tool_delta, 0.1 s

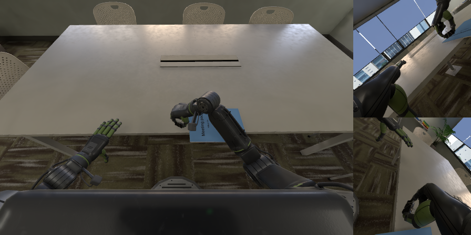R 14 553 322, 1 100 0, -90 1 43, 17, tips 20 24 124, 15 67 125, 6 45 63, -11 43 56, -22 42 51. L -289 574 227, 14 89 43, -29 45 -84, 96, tips 15 36 106, 26 -143 96, 4 -153 102, -17 -145 97, -39 -125 83. Base. Head 0 57. Camera 1379, 0 84 54, 100 0 0

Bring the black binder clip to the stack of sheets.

R500501504501502468485t501527491i504475492m500500500r501500501l500500500 L500500500500500500499t500500500i500500500m500500500r500501500l501500500 E499500
